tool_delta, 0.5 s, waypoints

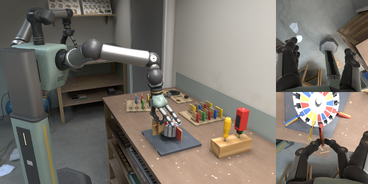R 104 533 1000, 11 99 -9, 69 -14 -71, 3, tips 0 -9 145, 23 104 128, 0 11 147, -23 104 128. L -612 303 2003, 0 100 0, 92 0 -40, 126, tips 0 76 145, 23 -74 147, 0 -74 147, -23 -74 147. Base. Camera 678, 0 35 94, 100 1 0

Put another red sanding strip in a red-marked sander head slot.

R498494537500500500497t500512494i500500500m500485494r500500500 L500500500500500500500 B500500500
